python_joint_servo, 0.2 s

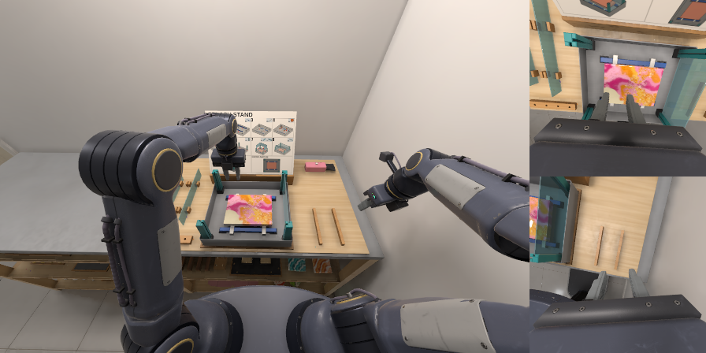R joints -104 14 -128 114 2 54 -41, 365 -330 261, 25 7 -97, 26 -97 0, 40. L joints -37 38 -32 80 0 70 9, 519 123 229, 0 0 -100, -2 -100 0, 30. Torso joints 577. Base. Head 0 47. Camera 52 -1 731, 68 0 -73, 0 -100 0
right.servo_j([-1.817, 0.236, -2.230, 1.992, 0.042, 0.948, -0.717])
right.gripper.move(0.040)
left.servo_j([-0.638, 0.667, -0.559, 1.395, -0.007, 1.215, 0.156])
left.gripper.move(0.030)
torso.move(0.577)
base.move(0.000, 0.000, 0.000)
head.move(-0.001, 0.820)

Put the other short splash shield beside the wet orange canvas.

left.servo_j([-0.532, 0.648, -0.565, 1.393, -0.020, 1.197, 0.049])
